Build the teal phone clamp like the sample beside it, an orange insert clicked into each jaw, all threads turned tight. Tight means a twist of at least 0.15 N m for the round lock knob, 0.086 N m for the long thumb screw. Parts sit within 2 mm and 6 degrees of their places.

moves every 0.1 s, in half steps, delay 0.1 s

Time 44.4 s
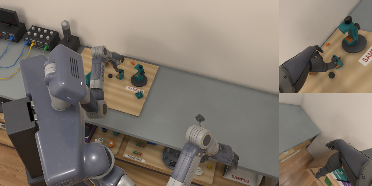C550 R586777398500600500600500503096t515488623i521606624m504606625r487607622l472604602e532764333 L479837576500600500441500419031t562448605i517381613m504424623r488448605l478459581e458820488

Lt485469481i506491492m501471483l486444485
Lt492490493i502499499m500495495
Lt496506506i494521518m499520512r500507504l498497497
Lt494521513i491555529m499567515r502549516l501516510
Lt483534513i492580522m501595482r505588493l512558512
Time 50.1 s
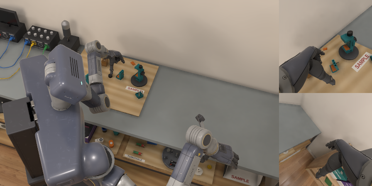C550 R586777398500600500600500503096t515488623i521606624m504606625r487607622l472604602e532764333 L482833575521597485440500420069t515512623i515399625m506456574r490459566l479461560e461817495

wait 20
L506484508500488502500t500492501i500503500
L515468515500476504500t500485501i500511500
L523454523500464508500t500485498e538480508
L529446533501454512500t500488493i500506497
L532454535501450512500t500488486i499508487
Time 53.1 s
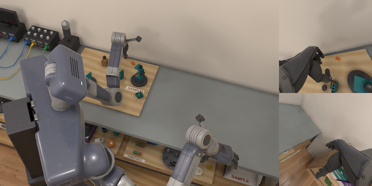C550 R586777398500600500600500503096t515488623i521606624m504606625r487607622l472604602e532764333 L494820589513599496503495400027t516482607i516423608m506456574r490459566l479461560e476807498

L532548535503452512500t500495499i501503499m500500497r500500497l500500497
L529570533502452510500t499500500i500502500m500501500r500501500l501500500
L523580529502456508500t500499500i500504500m500500499r500500499l501500499
L521582525500462508500t500502500i500499500m500500502r500500502l500500501
L515566517500476506500r500500501l500500501
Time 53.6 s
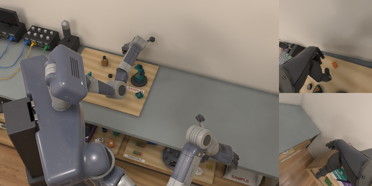C550 R586778398500600500600500503096t515488623i521606624m504606625r487607622l472604602e532764333 L503838599502600500550499414022t516479606i517428607m506457573r490460565l479461558e481800504

L504542506500490502500t500502500m500500501
L498522498
hold
hold
hold
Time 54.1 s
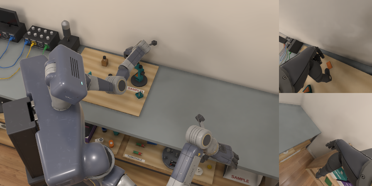C550 R586777398500600500600500503096t515488623i521606624m504606625r487607622l472604602e532764333 L504846600500600500557500418025t516481606i517425607m506456574r490460566l479461560e481797509

hold
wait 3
L498496498
hold
hold
L496516498
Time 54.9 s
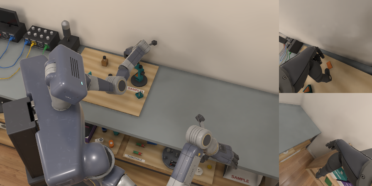C550 R586777398500600500600500503096t515488623i521606624m504606625r487607622l472604602e532764333 L504846600500600500557500418025t516481606i517425607m506456574r490460566l479461560e481797509

L494532496
L494534498
L496530498
L496516498
L496504498
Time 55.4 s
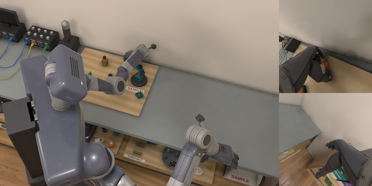C550 R586777398500600500600500503096t515488623i521606624m504606625r487607622l472604602e532764333 L504854600500600500557500418025t516481606i517425607m506456574r490460566l479461560e479798509

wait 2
Lt500496500i500504500
hold
Li500504500
Li500504500
Li500504501
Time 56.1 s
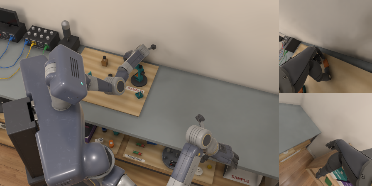C550 R586777398500600500600500503096t515488623i521606624m504606625r487607622l472604602e532764333 L504854600500600500557500418020t516478606i517429607m506456574r490460566l479461560e479799509

Lt501497500i501504501
Lt501497500i501505500
Lt501496500i501505500
Lt500501500i500501500
Lt500498499i500503498m500500499r500500499l500500499
Lt500497499i500504498m500500497r500500497l501500497
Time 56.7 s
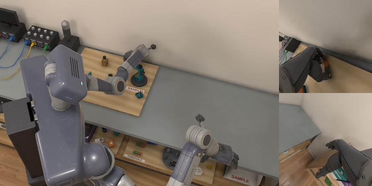C550 R586777398500600500600500503096t515488623i521606624m504606625r487607622l472604602e532764333 L504854600500600500557500418015t517475606i518434608m506457574r490460566l479461560e479799509

Lt500496499m500500497
Lm500500497r500500497l501499497
Li501505498m500500497r500500497
Lm500500497l500500498
Lm500500497r500500497l500500498
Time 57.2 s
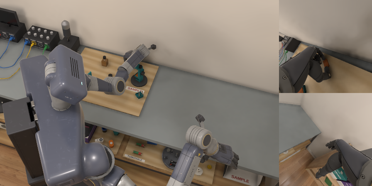C550 R586777398500600500600500503096t515488623i521606624m504606625r487607622l472604602e532764333 L504854600500600500557500418014t517474607i517433608m506456569r490460561l479460555e479799509

hold
L498498500m500500497r500499498l500499498
L498492500
L498484500
L498480498m500499499r500499499l500499499
L498476498
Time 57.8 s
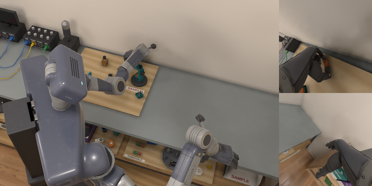C550 R586778398500600500600500503096t515488623i521606624m504606625r487607622l472604602e532764333 L504853600500600500557500418014t517474607i517434608m506456565r490459558l478459553e479798509

L498472498
L497460488502506500500
L495444472500520500500
L492438452500534500500
L489438438500544500500
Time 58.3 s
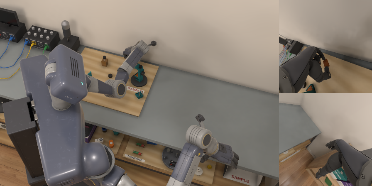C550 R586777398500600500600500503096t515488623i521606624m504606625r487607622l472604602e532764333 L503844598500600500553500415015t517474607i517434608m506455564r490458558l478459552e480801504

L489438430500548500500e483538441
L489440430500550500500
L489446432498552500500
L491454436498552500500
L494464444498552500500
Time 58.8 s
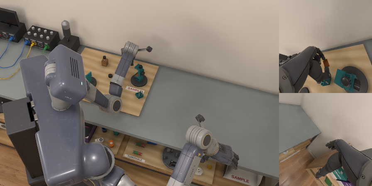C550 R586777397500600500600500503096t515488623i521606624m504606625r487607622l472604602e532764333 L501826579500600501507501400015t517474607i517434608m506455564r490458558l478459552e474812489

L496474450498550500500
L498482452500550500500
L500488454500552500500
L500490454498552500500
L502494450498550500500
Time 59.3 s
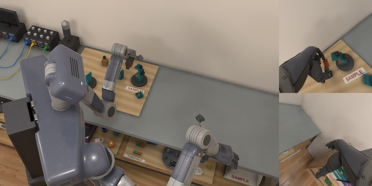C550 R586778398500600500600500503096t515488623i521606624m504606625r487607622l472604602e532764333 L501819564500600501459501409015t517474607i517434608m506455564r490458558l478459552e467817485

L507504440498548500500
L513518423498544500500
L521540427500540498500
L528568449500534498500
L531584471498526500500
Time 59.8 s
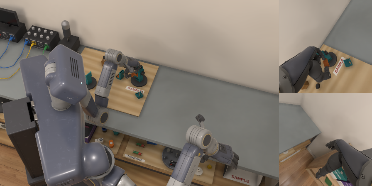C550 R586778398500600500600500503096t515488623i521606624m504606625r487607622l472604602e532764333 L504823547500600500423501436015t517474607i517434608m506455564r490458558l478459552e457822480

L531586483498520500500
L523572485500514498500
L511546487
L504522492500502500500
hold
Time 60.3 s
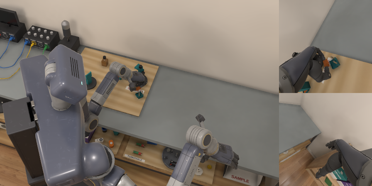C550 R586778398500600500600500503096t515488623i521606624m504606625r487607622l472604602e532764333 L511842541500600500414500450015t517474607i517434608m506455564r490458558l478459552e446825474

L498502500
hold
hold
hold
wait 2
L502510492
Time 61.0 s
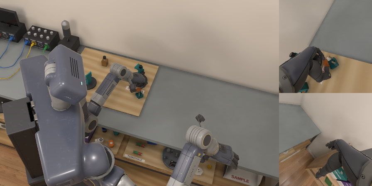C550 R586778398500600500600500503096t515488623i521606624m504606625r487607622l472604602e532764333 L511844540500600500413500450015t517474607i517434608m506455564r490458558l478459552e445825474

L507522486
L505524486
L504520490
L502516494500502498500
L498514498
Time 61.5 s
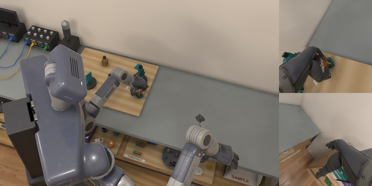C550 R586778398500600500600500503096t515488623i521606624m504606625r487607622l472604602e532764333 L513849537500600500413500450015t517474607i517434608m506455564r490458558l478459552e442825473

L496508500500500500500
hold
hold
L500500502
hold
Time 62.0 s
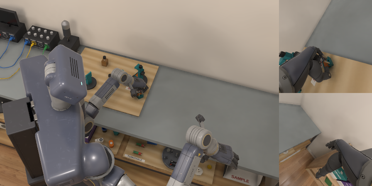C550 R586777398500600500600500503096t515488623i521606624m504606625r487607622l472604602e532764333 L513851537500600500413500451015t517474607i517434608m506455564r490458558l478459552e441826472

L498500500
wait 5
L496502500
hold
hold
Lt499498499i500502500
Lt500500501i500501500
Lt500502500i500498500
Lt500503500i500497500
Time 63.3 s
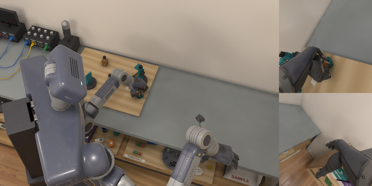C550 R586778397500600500600500503096t515488623i521606624m504606625r487607622l472604602e532764333 L513851537501600500413500451015t517474607i517433608m506455564r490458558l478459552e441826472

Lt500505500i500495500
Lt499505500i499493500m500501502r500500502l500500501
Li499493500m500501505r500502503l501502503
Li499497500m500500506r500501506l500501503
Lm500500506l501502503
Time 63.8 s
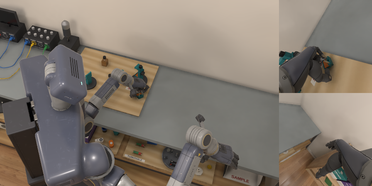C550 R586778398500600500600500503096t515488623i521606624m504606625r487607622l472604602e532764333 L513851537500600500413500451024t516480607i517426608m506456567r490459559l478459553e441826472

Lm500500505l501502503
Lr500500502l501501503
Lr500500502l500500502
L498490502
L498476502l500500501
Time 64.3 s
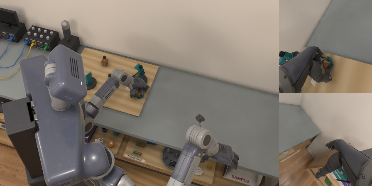C550 R586777398500600500600500503096t515488623i521606624m504606625r487607622l472604602e532764333 L513851537500600500413500451025t516481607i516425608m506456574r490460565l479461558e441826472

L493454512l500500501
L483430527
L481436527
L489470515
hold
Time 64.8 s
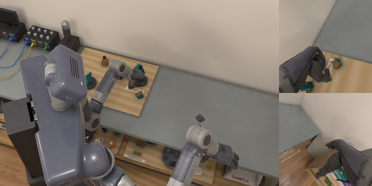C550 R586778398500600500600500503096t515488623i521606624m504606625r487607622l472604602e532764333 L510838542501600500413500451025t516481607i516425608m506456574r490460566l479461559e449824476

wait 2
Lt504498501i500497502m500500501
Lt526485503i500481507m499501515r500501505l500500502
L498498500t545465497i502458505m498472545r498491535l500500514
Lt545447482i505443490m498419543r493449554l492477540
Lt522439469i509459487m499399512r493405530l483434536
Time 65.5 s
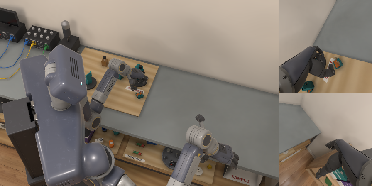C550 R586778398500600500600500503096t515488623i521606624m504606625r487607622l472604602e532764333 L510837542500600500413500451023t533473610i516412614m505458585r490461570l479462561e450824476

Lt496448469i508479487m500426485r495413498l479424511
Lt486469481i506491492l489442484
Lt489489494i501498499m500494495l494476485
Lt496506506i494521517m500521512r500506504l500495495
Lt495521512i491554530m500568515r502547517l500514509
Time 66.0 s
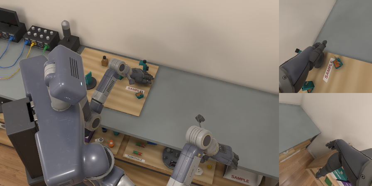C550 R586777397500600500600500503096t515488623i521606624m504606625r487607622l472604602e532764333 L510837542500600500413500451027t559398574i526358599m504352608r483362604l462382590e449824476

Lt485534512i492580521m501595481r505587495l509557510
Lt473542503i497565507m502574454r506582459l514574484
Lt471538494i501535498m501532456r503544447l514556459
Lt481523494i500506499m501506480l510521465
Lt490511497i500503499m501501494
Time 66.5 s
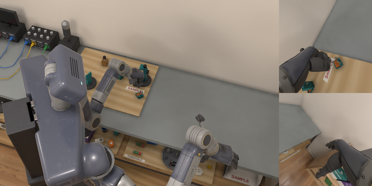C550 R586777398500600500600500503096t515488623i521606624m504606625r487607622l472604602e532764333 L510837542500600500413500451000t532444585i517448626m506456581r490459577l475459578e450824476

Lt497503498i500504499m501500497l501500495
L500502498496500498500t497502498i501504499m500500498l500500496
L500506496490500494500
L502508494484502491500
L506512490475502485500i500501500e516496503
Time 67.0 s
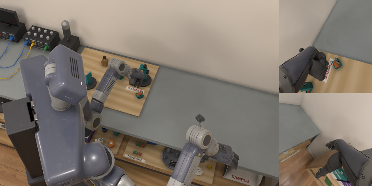C550 R586778398500600500600500503096t515488623i521606624m504606625r487607622l472604602e532764333 L511838542502600496413500451000t521455580i517451625m506456574r490460567l478462560e450824476

L505520488475500485500
L505530488481500489500
L504534490488500493500
L502534494
L500532496
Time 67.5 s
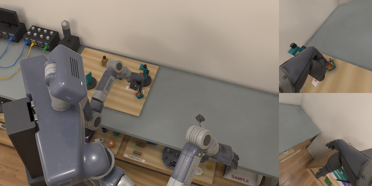C550 R586778398500600500600500503096t515488623i521606624m504606625r487607622l472604602e532764333 L513845538513597477413500451000t521456580i517452625m506456574r490460567l478462560e450824476

L498532498i500499500
L494540496i499498501
L492546496i499495502
L490546494496502506500i499493503
L488546493i498491503
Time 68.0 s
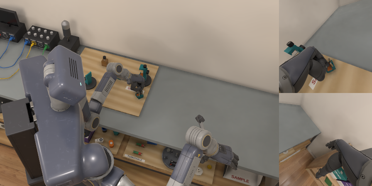C550 R586777397500600501600500503096t515488623i521606624m504606625r487607622l472604602e532764334 L515847539516596479413504451000t521456580i518459622m506456574r490460567l478462560e449824475

Li498491503
hold
Li498491503
Li498490504
Li498489504
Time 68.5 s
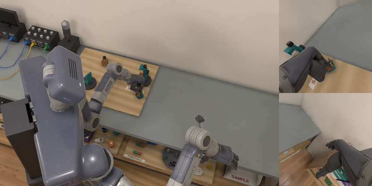C550 R586778397500600501600500503096t515488623i521606624m504606625r487607622l472604602e532764334 L514847538516596479413503451000t520457581i518459622m506456574r490460567l478462560e449824476

L490530494
L488504493i497485505
L488470499i497484505
L488432509i498487504
L490428510i500501500
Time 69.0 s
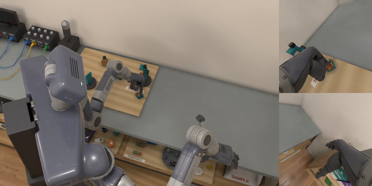C550 R586778398500600500600500503096t515488623i521606624m504606625r487607622l472604602e532764334 L513844538513596477412500452000t521456580i516447626m506456574r490460567l478462560e450824476

L492462504i501507498
Li501507498
hold
hold
hold
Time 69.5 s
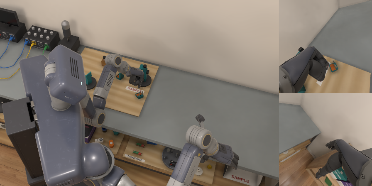C550 R586777397500600500600500503096t515488623i521606624m504606625r487607622l472604602e532764333 L512835539513596477412500452000t521456580i517453624m506456574r490460567l478462560e455823479

hold
Lt500500502i499496501m500500501
Lt500501515i498482504m500499512
Lt497517537i499463505m499487534
Lt495545541i503452501m499456547l501499500
Lt495553524i506460496m499443535
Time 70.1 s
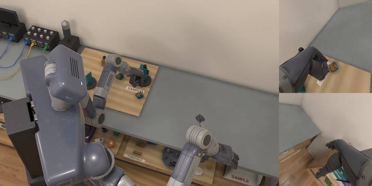C550 R586777398500600500600500503096t515488623i521606624m504606625r487607622l472604602e532764333 L512835539513596477412500452010t519464609i516428629m505450601r490460567l478462560e455822479

Lt498535506i504476495m501455514
Lt499517498i504488497m502476501
hold
hold
hold
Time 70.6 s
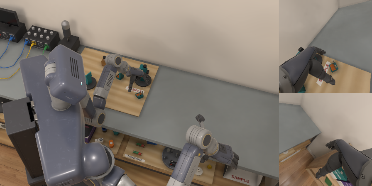C550 R586777398500600500600500503096t515488623i521606624m504606625r487607622l472604602e532764333 L512835539513596477412500452096t515511623i523396625m506394625r490460567l478461560e455822479

L492488506498492506500t500492501i501509501m500508500
L485474515497482514500t500484501i501513501m500512500
L477460525493470520500t500485501i500512500m500512500
L469450531491464526500t500488500i500510499m500512500
L465446534491460528500t500488500i500511500m500512500
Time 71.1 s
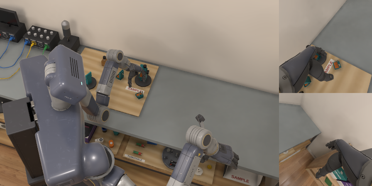C550 R586777398500600500600500503096t515488623i521606624m504606625r487607622l472604602e532764333 L508829543505597475423488438073t515496625i524409626m507406625r490460566l479461560e460820482

L465446534489460530500t500494500i500511500m500512500
L466446536489460530500t500496500i500505500m500505500
L464450540491460526500t500497500i500503500m500505500e554450546
L452464548489462515500e548452538
L442482557488466501500t500499500i500502500m500502500r500500499e530460537
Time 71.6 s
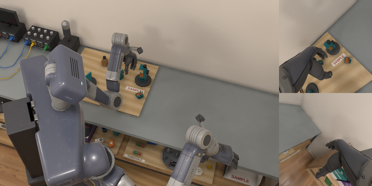C550 R586778398500600500600500503096t515488623i521606624m504606625r487607622l472604602e532764333 L498814554492593465458465417051t515487625i524421625m507420625r490460566l479461560e475809495

L444516555493482478500t500494499i500504499m500504499r500500497l500500497e501488526
L454546546498498458500t500499500i500501500m500502500r500500499l501500500
L460560538502506452500i500499500m499500500r500500501
L464562536504510450500m500499500l500500501
L467564533504510450500m500499500
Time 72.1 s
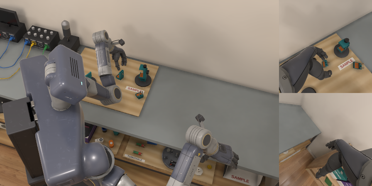C550 R586777398500600500600500503096t515488623i521606624m504606625r487607622l472604602e532764333 L486823567523588459455472415047t515484624i524422625m506422625r490460566l479461559e475807501

L467564531504510452500
L467564529504510452500
L471560527504508454500
L489546513503504472500
L506528496502500490500
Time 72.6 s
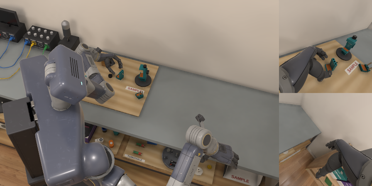C550 R586777398500600500600500503096t515488623i521606624m504606625r487607622l472604602e532764333 L480839575554573458441497419048t515485625i524422625m506422625r490460566l478461559e465810508

hold
L502500496
L500498498
hold
hold
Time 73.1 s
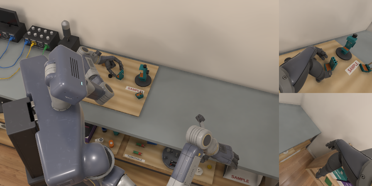C550 R586778398500600500600500503096t515488623i521606624m504606625r487607622l472604602e532764333 L481842574557571458441500419048t515485625i524422625m506422625r490460566l478461559e465811506

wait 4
L500498498
hold
hold
hold
L508510490
